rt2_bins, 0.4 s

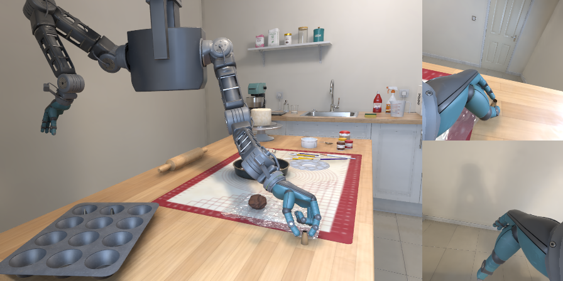R 280 -435 221, 23 -18 -96, -62 -79 0, 96, tips 15 -12 123, 21 106 124, 4 106 125, -13 107 122. L 690 483 29, 71 -1 -70, -3 -100 -1, 8, tips 16 -30 123, 16 -64 124, 6 -43 73, -10 -40 66. Camera 1354 352 387, -97 -12 -19, -12 99 -4

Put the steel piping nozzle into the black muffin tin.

0 128 128 128 128 128 128 0 128 128 128 128 128 128 128 128 128 128 128 128 129 128 127 128 128 128 217 127 129 129 127 127 129 128 128 129 128 128 129
